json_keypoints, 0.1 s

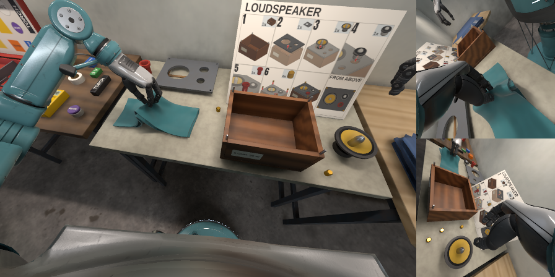R 442 -371 223, 0 0 -100, 78 63 0, 42, tips 15 18 124, 21 75 125, 4 75 125. L 521 217 82, 0 0 -100, 10 99 0, 5, tips 13 -32 125, 22 -51 125, 4 -54 125. Base. Camera 199 5 424, 51 4 -86, 8 -100 0
{"right": {"points": [441.1, -371.4, 343.0, 417.4, -390.9, 222.9, 465.8, -351.6, 223.1], "thumb": [14.8, 18.0, 124.5], "index": [21.1, 75.3, 125.4], "middle": [4.1, 75.4, 125.2]}, "left": {"points": [520.6, 216.6, 201.9, 522.3, 228.9, 81.9, 519.8, 204.1, 81.9], "thumb": [12.9, -32.4, 124.9], "index": [22.1, -50.7, 125.4], "middle": [3.8, -54.0, 124.9]}, "base": [0.0, 0.0, 0.000]}

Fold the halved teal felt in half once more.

{"right": {"points": [441.1, -371.6, 343.0, 417.3, -391.2, 222.9, 465.8, -351.7, 223.1], "thumb": [14.9, 18.1, 124.5], "index": [21.1, 75.3, 125.5], "middle": [4.1, 75.4, 125.1]}, "left": {"points": [523.2, 237.9, 244.9, 524.4, 247.7, 124.9, 522.3, 227.8, 124.9], "thumb": [16.6, -52.0, 118.5], "index": [20.3, -40.5, 121.2], "middle": [4.1, -49.3, 122.8]}, "base": [0.0, -0.1, 0.000]}
